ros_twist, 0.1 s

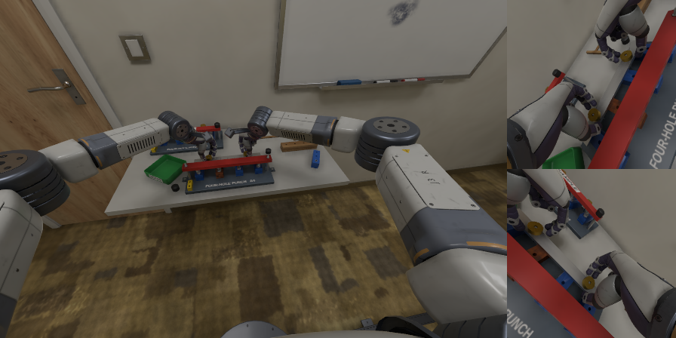R 714 -78 54, 0 0 -100, 97 24 0, 35, tips 15 22 125, 24 72 126, 6 72 125, -10 40 66, -22 39 60. L 715 82 54, 0 1 -100, -85 53 0, 34, tips 15 -22 124, 24 -71 125, 6 -72 125, -10 -40 66, -21 -39 60. Base. Head -9 44. Camera 131 -13 517, 72 -12 -69, -16 -99 0

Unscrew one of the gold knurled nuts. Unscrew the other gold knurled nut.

right_twist: {linear: {x: 0.000, y: 0.000, z: 0.000}, angular: {x: -0.03, y: -0.01, z: -1.34}}
right_gripper: {position: 0.035}
right_thumb: {thumb_x: 0.000, thumb_y: 0.000, thumb_z: 0.000}
right_index: {index_x: 0.000, index_y: 0.000, index_z: 0.000}
right_middle: {middle_x: 0.000, middle_y: 0.000, middle_z: 0.000}
right_ring: {ring_x: 0.000, ring_y: 0.000, ring_z: 0.000}
right_little: {little_x: 0.000, little_y: 0.000, little_z: 0.000}
left_twist: {linear: {x: 0.010, y: 0.009, z: 0.002}, angular: {x: 0.01, y: 0.03, z: -1.32}}
left_gripper: {position: 0.034}
left_thumb: {thumb_x: 0.000, thumb_y: 0.000, thumb_z: 0.000}
left_index: {index_x: 0.000, index_y: 0.000, index_z: 0.000}
left_middle: {middle_x: 0.000, middle_y: 0.000, middle_z: 0.000}
left_ring: {ring_x: 0.000, ring_y: 0.000, ring_z: 0.000}
left_little: {little_x: 0.000, little_y: 0.000, little_z: 0.000}
cmd_vel: {linear: {x: 0.000, y: 0.000}, angular: {z: 0.00}}
head: {pan: 0.00, tilt: 0.00}
